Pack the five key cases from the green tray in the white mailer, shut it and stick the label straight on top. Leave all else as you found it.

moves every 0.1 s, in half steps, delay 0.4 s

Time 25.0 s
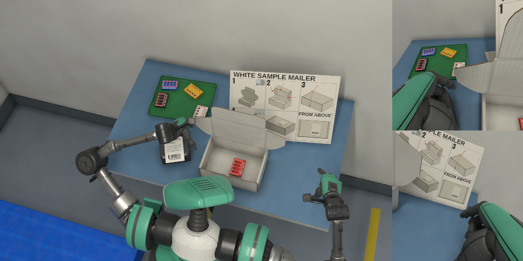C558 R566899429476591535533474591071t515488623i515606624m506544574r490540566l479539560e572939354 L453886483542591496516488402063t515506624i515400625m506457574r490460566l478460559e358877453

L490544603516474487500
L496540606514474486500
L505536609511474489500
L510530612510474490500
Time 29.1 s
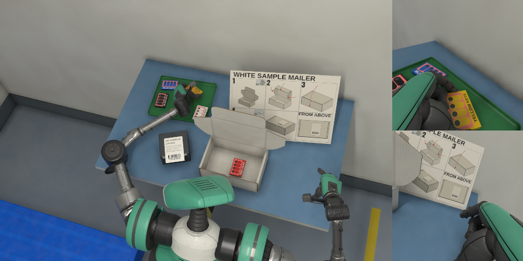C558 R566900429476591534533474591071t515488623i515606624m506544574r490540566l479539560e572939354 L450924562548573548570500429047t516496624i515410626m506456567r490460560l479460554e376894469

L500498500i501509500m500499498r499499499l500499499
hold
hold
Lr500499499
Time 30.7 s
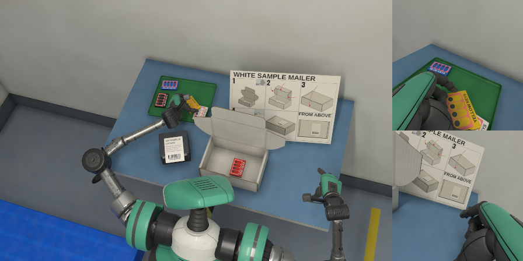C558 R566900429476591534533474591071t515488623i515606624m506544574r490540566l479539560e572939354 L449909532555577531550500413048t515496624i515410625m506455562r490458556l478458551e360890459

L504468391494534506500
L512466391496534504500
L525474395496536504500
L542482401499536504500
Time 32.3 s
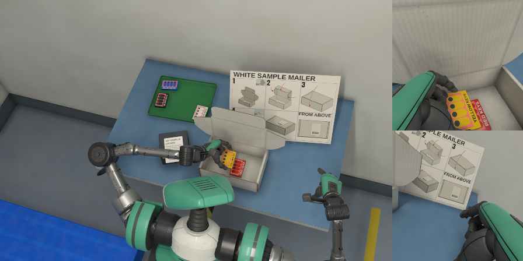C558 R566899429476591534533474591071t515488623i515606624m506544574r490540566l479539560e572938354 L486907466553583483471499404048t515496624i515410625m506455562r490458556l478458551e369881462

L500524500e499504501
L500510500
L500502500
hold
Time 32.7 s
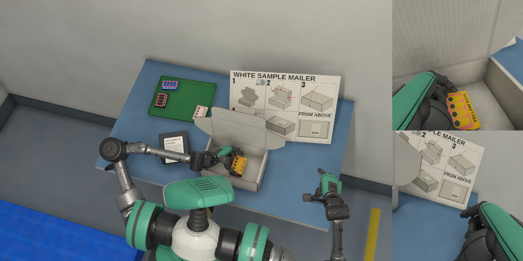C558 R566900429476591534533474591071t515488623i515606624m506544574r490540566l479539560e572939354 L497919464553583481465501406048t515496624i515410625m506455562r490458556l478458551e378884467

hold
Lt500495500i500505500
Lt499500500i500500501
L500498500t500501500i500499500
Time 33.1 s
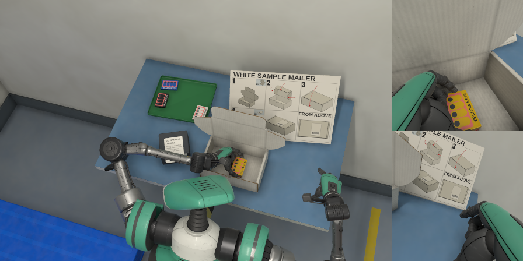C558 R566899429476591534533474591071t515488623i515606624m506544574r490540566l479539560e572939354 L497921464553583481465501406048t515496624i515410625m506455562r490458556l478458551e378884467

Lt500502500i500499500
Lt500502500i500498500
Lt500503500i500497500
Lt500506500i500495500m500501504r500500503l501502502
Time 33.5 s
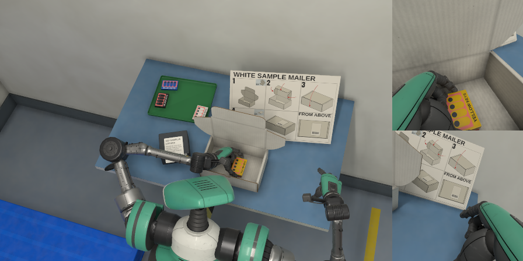C558 R566899429476591534533474591071t515488623i515606624m506544574r490540566l479539560e572939354 L497921464553583481465501406050t515497624i515409626m506455562r490458556l478458551e378884467

Li500496500m500502507r500501504l500501503
Lm500501509r500503505l501502506
Lr500501505
Lm500499504r500500504l500500503
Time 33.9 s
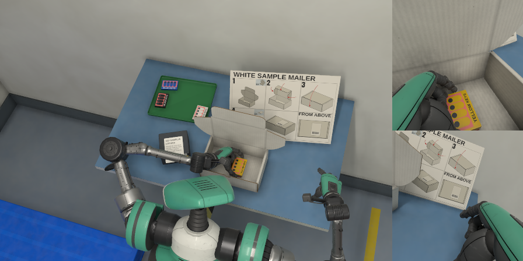C558 R566899429476591534533474591071t515488623i515606624m506544574r490540566l479539560e572939354 L497921464553583481465501406054t515500624i515406625m506455563r490458556l478458551e378884467

Lm500499502r500499503l500500502
L497488500m500500502r500500502l500500502
L496472501r500500502
L482452504
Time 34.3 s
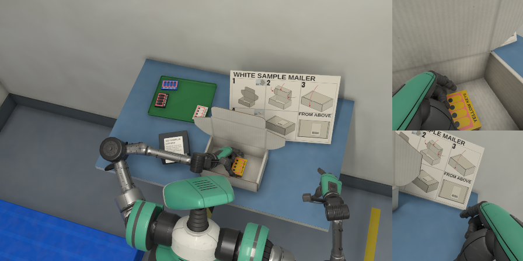C558 R566900429476591534533474591071t515488623i515606624m506544574r490540566l479539560e572939354 L497921464553583481465501406059t515504624i515403625m506457572r490460563l479461557e378884467

L456438510500498500500
L429434514501496499500
L412438520500496497500e415506452
L405446524500496497500e411516445
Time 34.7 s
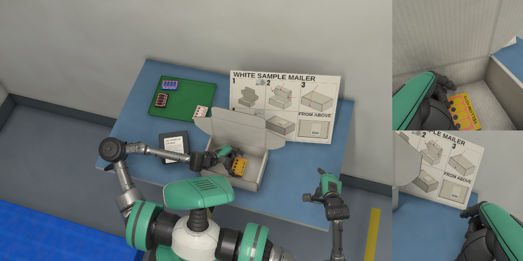C558 R566900429476591534533474591071t515488623i515606624m506544574r490540566l479539560e572939354 L496918464553583481465501406060t515504624i515403625m506457574r490460566l479461559e377883467

L403450527e416524442
L401456531501496499500e422530439
L400460536500496497500e429536438
L400470544500496497500e438538438
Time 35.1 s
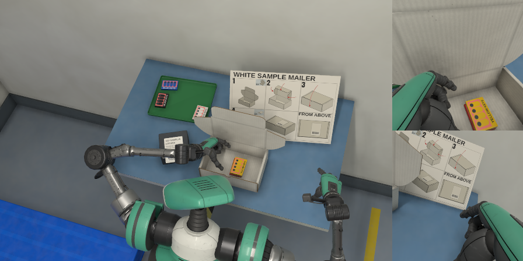C558 R566900429476591534533474591071t515488623i515606624m506544574r490540566l479539560e572939354 L481905468554582483468501405060t515504624i515403625m506457574r490459566l479460559e365883460

L403478553499496499500
L407490560499496499500
L413502568497496497500
L420512578499496496500
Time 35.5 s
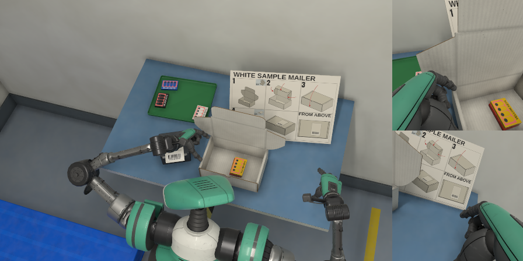C558 R566899429476591534533474591071t515488623i515606624m506544574r490540566l479539560e572939354 L463897474556581485471502404060t515504624i515403625m506457574r490459566l479460559e348889448

L430520585497496497500
L437528589497496497500
L444530594499498496500
L448530598499498496500
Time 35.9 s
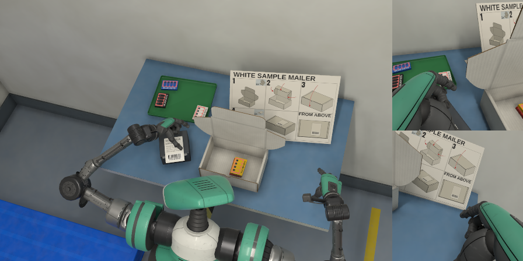C558 R566900429476591534533474591071t515488623i515606624m506544574r490540566l479539560e572939354 L442895488558580485474501404060t515504624i515403625m506457574r490459566l479460559e339896437

L452526602499496496500
L456522603499496496500
L461520605500496494500e524494541
L464518608500496494500e531488548
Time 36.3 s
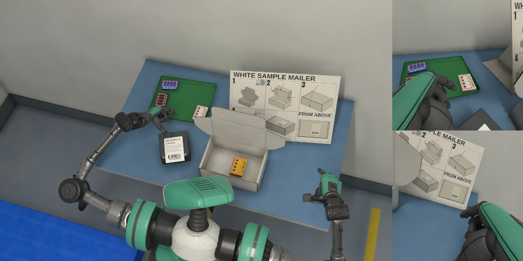C558 R566899429476591534533474591071t515488623i515606624m506544574r490540566l479539560e572939354 L429901507561578484475500403060t515504624i515403625m506457574r490459566l479460559e338899434

L465514609500496494500
L468514606501496496500
L471520601503496494500
L478528579
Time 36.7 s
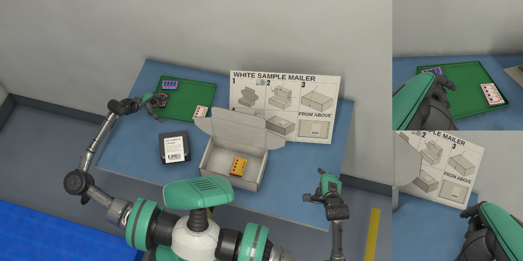C558 R566899429476591534533474591071t515488623i515606624m506544574r490540566l479539560e572939354 L420906529564576484477499403060t515504624i515403625m506457574r490459566l479460559e342899441

L487534547
L497528517
L500514503
hold
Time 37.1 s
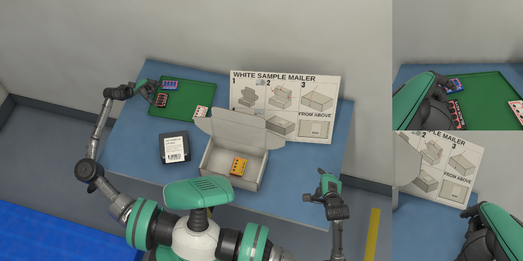C558 R566899429476591534533474591071t515488623i515606624m506544574r490540566l479539560e572939354 L413910550567573486479500402060t515504624i515403625m506457574r490459566l479460559e351898453

hold
hold
hold
hold
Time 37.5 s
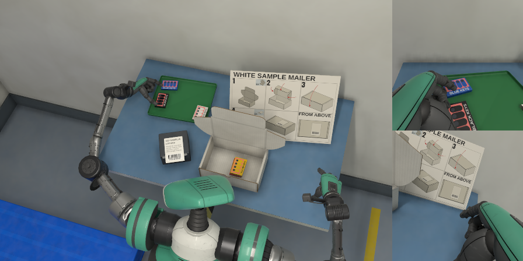C558 R566899429476591534533474591071t515488623i515606624m506544574r490540566l479539560e572939354 L412915554567573486479501402060t515504624i515403625m506457574r490459566l479460559e354899456

L501498499
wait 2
L500498500
hold
L500500500
L499516499
L499534496
L500546494
L503542497
L506534497e494504494
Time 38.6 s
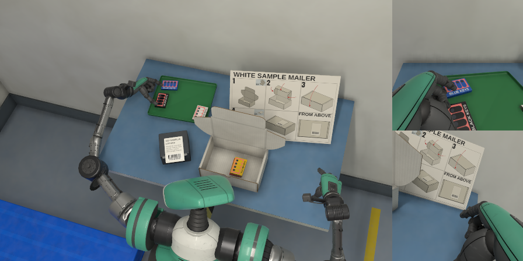C558 R566900429476591534533474591071t515488623i515606624m506544574r490540566l479539560e572939354 L412915554567573486479501402060t515504624i515403625m506457574r490459566l479460559e354899456

L508524497
L506514497
hold
hold
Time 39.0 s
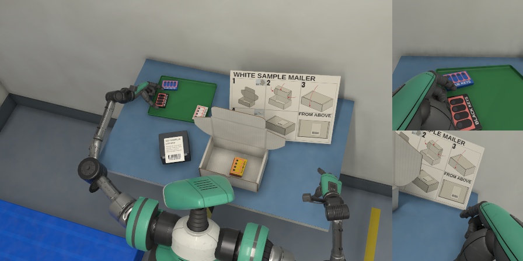C558 R566900429476591534533474591071t515488623i515606624m506544574r490540566l479539560e572939354 L412923553567573486479500402060t515504624i515403625m506457574r490459566l479460559e353902455

Lt497500500
Lt497496500i500502500
Lt498490500i500508500
L503504500t498487500i500512500
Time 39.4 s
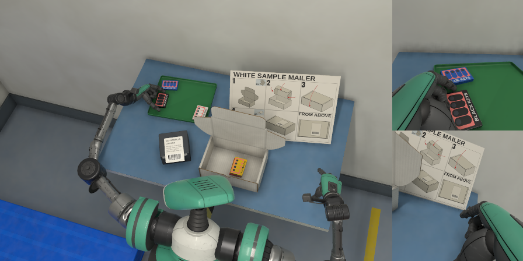C558 R566899429476591534533474591071t515488623i515606624m506544574r490540566l479539560e572939355 L413926553567573486479501402060t517505624i515403625m506457574r490459566l479460559e352902454

Lt498494500i500504500
Lt498493500i500505500m500500499r500500499
Lt498490501i500508501m500500497r500500497l500500497
Ll501500497
L500504500t498489500i500510500m500500497r500500497
Lm500500497r500500497l501499498
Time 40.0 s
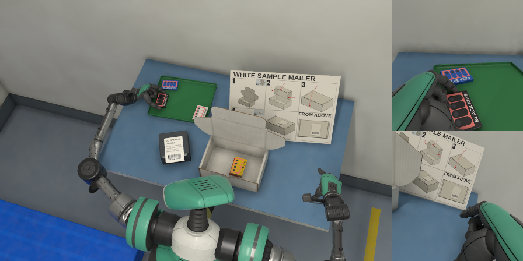C558 R566900429476591534533474591071t515488623i515606624m506544574r490540566l479539560e572939354 L413926553567573486479501402049t518497624i516410625m506457574r490459566l479460559e352902454

Lt497490500m500500497l500500498
L500500500m500500497r500500497l500500498
L501488499m500500497l500500498
L501472499m500500497r500499497l500499498
L501458499
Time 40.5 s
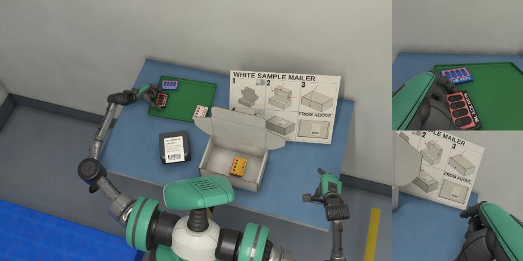C558 R566900429476591534533474591071t515488623i515606624m506544574r490540566l479539560e572939354 L413926553567573486479501402047t518496624i516410625m506457569r490459561l479460556e352902454

L499456499t502490500m500500497r500499498l500499498
L499470499
hold
Lm500498499r499499499l500499499
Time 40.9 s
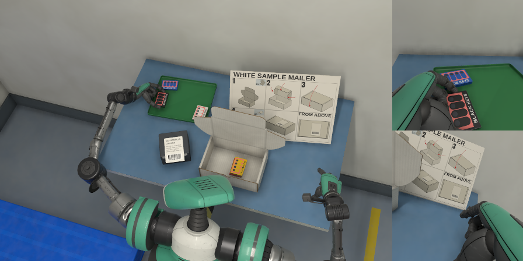C558 R566900429476591534533474591071t515488623i515606624m506544574r490540566l479539560e572939355 L414923553567573486479501402047t515496624i515410625m506457566r490459558l479459553e352902455

hold
L501498499
L508486486
L518472467500502500500
L534464440
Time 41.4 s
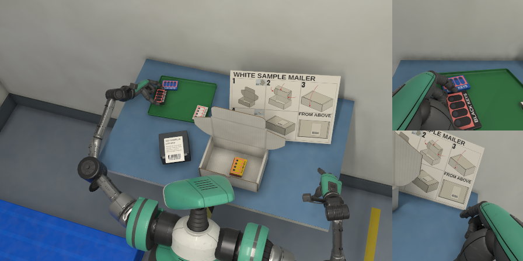C558 R566899429476591534533474591071t515488623i515606624m506544574r490540566l479539560e572939355 L413918553567573486479501402048t517496624i515410625m506455563r490458557l478458551e353900455

L548468418500502500500
L555470405500502500500
L555472402500504503500
L552472399
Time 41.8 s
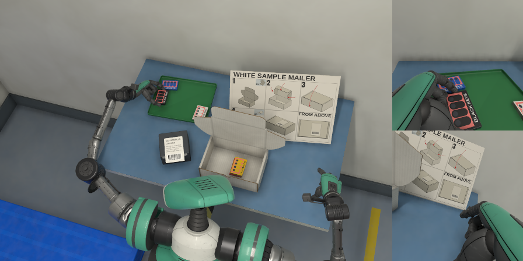C558 R566899429476591534533474591071t515488623i515606624m506544574r490540566l479539560e572939355 L416914548567573486479501402048t517496624i515410625m506455563r490458556l478458551e351899453

L548474398500504503500
L544474397501506504500e479494470
L544474397500506506500e483494475
L544474397500506506500e489494480
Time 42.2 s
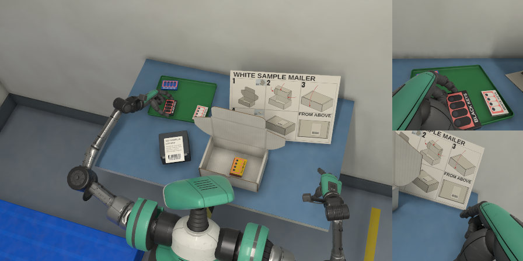C558 R566899429476591534533474591071t515488623i515606624m506544574r490540566l479539560e572939355 L427908529566574486477501403048t517496624i515410625m506455563r490458556l478458551e344899445

L545480395500506506500e493496487
L548480398501506507500e497492494
L553484401501506507500e506488503
L562488406500506506500t502490500i500510500r500499499e513482518
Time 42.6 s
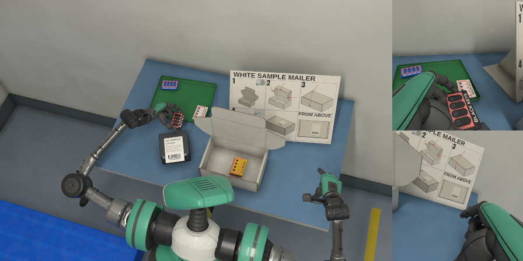C558 R566899429476591534533474591071t515488623i515606624m506544574r490540566l479539560e572938354 L436902508563576485475501403048t517496624i515410625m506455563r490458556l478458551e340899439

L572496413500506506500e523474531
L583502425e534468545
L592510436500504503500e547460555
L597520450499504501500
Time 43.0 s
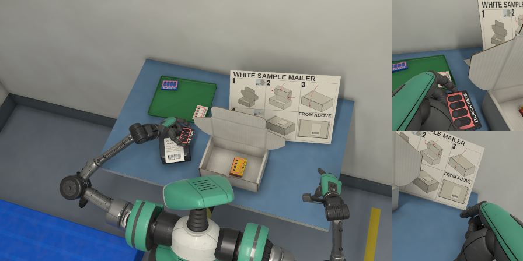C558 R566899429476591534533474591071t515488623i515606624m506544574r490540566l479539560e572939354 L445899490560579484472502404048t517496624i515410625m506455563r490458556l478458551e339897437

L602524460499504501500
L603530467499504499500
L602534474t499490500e586468558
L595542481499502499500
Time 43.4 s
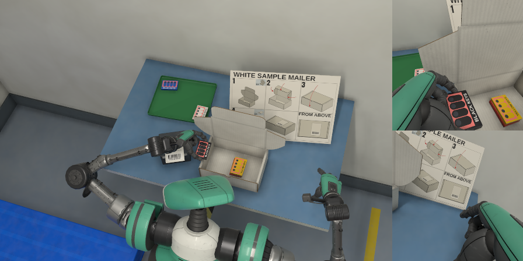C558 R566900429476591534533474591071t515488623i515606624m506544574r490540566l479539560e572939354 L464900472556581483469501405048t518496624i515411625m506455563r490457556l478458551e346891446

L585548486499502499500
L558548493
L530544498
L508536500
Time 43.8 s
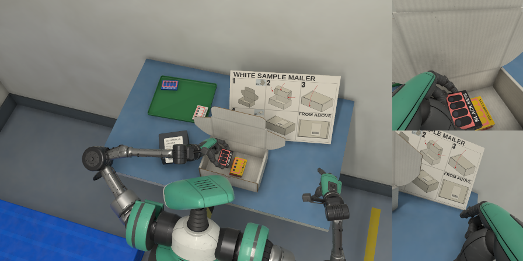C558 R566900429476591534533474591071t515488623i515606624m506544574r490540566l479539560e572939354 L486906466556580480466501406048t518496624i515410625m506455563r490457556l478458551e363883459

L501532499
L500518500e496504501
Le496496499
hold
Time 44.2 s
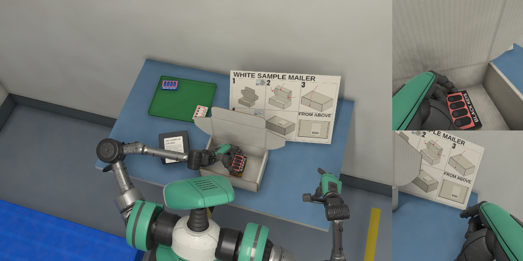C558 R566900429476591534533474591071t515488623i515606624m506544574r490540566l479539560e572939355 L496916464556580479465500406048t517496624i515410625m506455563r490457556l478458551e375883466

hold
hold
hold
hold
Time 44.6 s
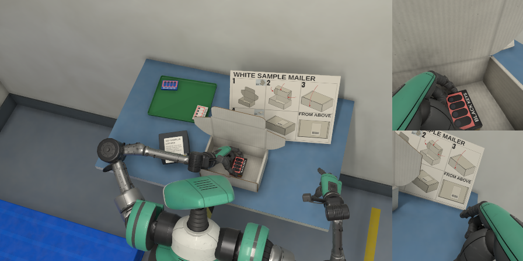C558 R566899429476591534533474591071t515488623i515606624m506544574r490540566l479539560e572939354 L497919464557580479465500406048t517496624i515410625m506455563r490457556l478458551e376884466

L499500501
hold
hold
hold
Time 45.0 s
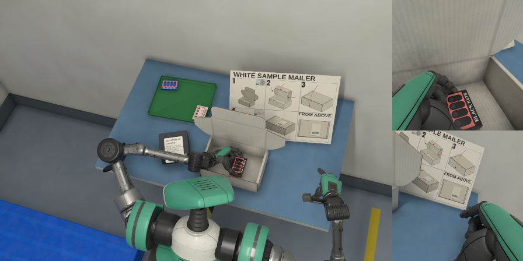C558 R566900429476591534533474591071t515488623i515606624m506544574r490540566l479539560e572939354 L497919464557580479466500406048t517496624i515410625m506455563r490457556l478458551e375884466

Lt499495500i500505500
Lt500499500i500500501
Lt500501500i500499500
Lt500502500i500499500
Lt500502500i500498500
Lt500503500i500497500
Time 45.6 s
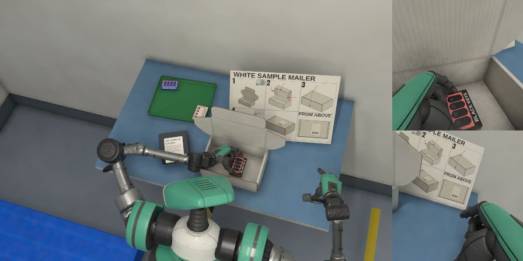C558 R566900429476591534533474591071t515488623i515606624m506544574r490540566l479539560e572939354 L496919464557580480466500406049t517496624i515410625m506455563r490457556l478458551e375884466

Lt499506500i500494500m500501504r500502504l501502502
Lm500502507l500501502
Lt499503500m500502507r500502507l500501504
Lt499501500m500500506l500501503
Li500501500m500500505r500500504l501502504
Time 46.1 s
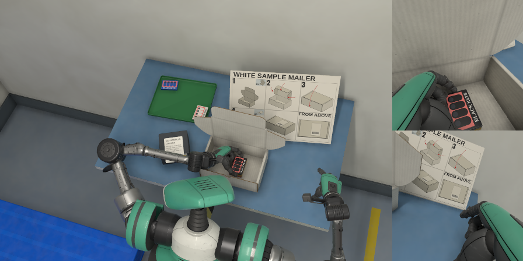C558 R566900429476591534533474591071t515488623i515606624m506544574r490540566l479539560e572939354 L496919464557580479466500406052t517498624i515407625m506455563r490457556l478458551e375884466

Lr500500502l501501503
L499488499r500500502l501501504
L497470500r500500502l500500502
L480452503l500500502
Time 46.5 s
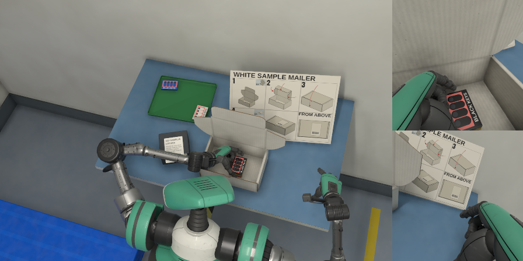C558 R566899429476591534533474591071t515488623i515606624m506544574r490540566l479539560e572939354 L496919464557580479466500406060t516504624i515402625m506457571r490460562l478460555e375884466

L452438509500496500500
L427434514499494499500
L410438517499494499500e416504448
L402448522499494499500
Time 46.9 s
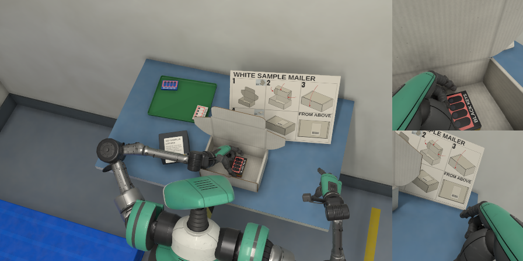C558 R566900429476591534533474591071t515488623i515606624m506544574r490540566l479539560e572939354 L496917464557580479466500406059t515504624i515403625m506457574r490460565l479461559e375884466

L398452526499492499500
L400458533499492499500
L400464541499492499500
L404474554499492499500
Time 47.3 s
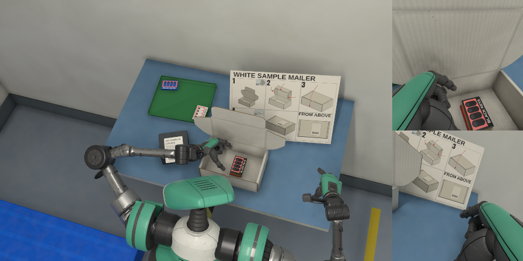C558 R566899429476591534533474591071t515488623i515606624m506544574r490540566l479539560e572939355 L483904467558579481469500405059t515504624i515403625m506457574r490460566l478461560e362883459

L410486565499494499500
L421500579501494499500
L434512589501496499500
L448522598501496499500
